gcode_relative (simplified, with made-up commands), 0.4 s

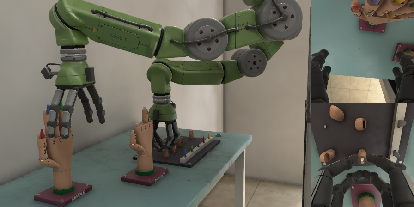R 375 5 853, 0 0 -100, -100 9 0, 12, tips 18 -14 146, 18 15 146, -18 5 146, -18 -6 146. L 437 381 1011, 0 0 -100, 0 -100 0, 126, tips 18 74 147, 18 -74 147, -18 -74 147, -18 74 147. Base. Camera -38 1029 1185, 39 -91 -16, -92 -39 -3

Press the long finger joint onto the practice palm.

T1 G91 G1 X6.9 Y8.6 Z39.7 A0.0 B0.0 C0.0 S0.0
